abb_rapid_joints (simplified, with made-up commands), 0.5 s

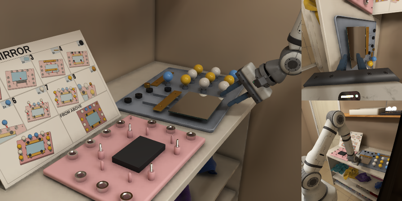R joints 13 34 134 -21 -36 -84, 587 -75 68, 74 5 -67, 67 4 74, 28. Torso joints 510. Base. Camera 315 833 475, 48 -78 -41, -85 -52 0
MoveAbsJ [13.3,34.0,133.6,-21.3,-36.2,-83.8], v10, fine, tool0;
g_MoveTo 28.4;
Set_torso [509.9];
Set_base [0.0,0.0,0.0];

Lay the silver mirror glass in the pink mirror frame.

MoveAbsJ [12.6,36.7,131.0,-20.2,-36.4,-84.4], v30, fine, tool0;
